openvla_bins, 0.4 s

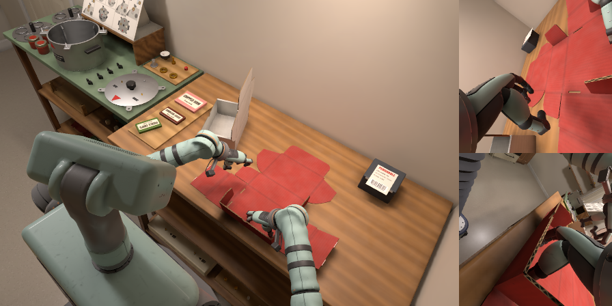R 101 250 1112, 4 58 82, -79 -48 38, 75, tips 11 -4 105, 17 84 105, 3 83 105. L 29 52 1186, 4 47 88, -98 17 -5, 26, tips 13 -13 91, 13 -67 91, 5 -37 62. Base. Camera 1005, 4 -67 -75

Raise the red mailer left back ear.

128 128 128 128 128 128 241 128 128 128 128 128 128 128 128 128 138 119 179 142 136 146 72 128 130 128 128 130 128 129 128 128 128 128 128
